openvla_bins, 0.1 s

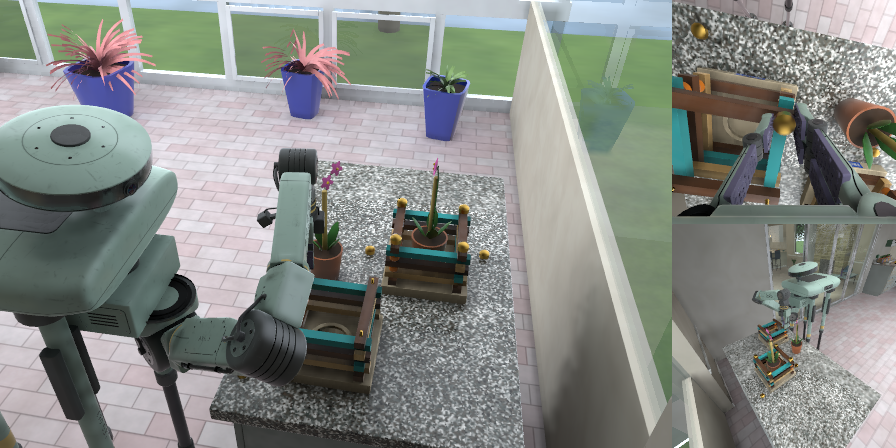R -70 91 1244, 0 81 59, 1 -59 81, 24. Base. Camera 967, 0 -81 -59

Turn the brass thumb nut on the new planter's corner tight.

128 128 128 128 161 153 38 128 128 128
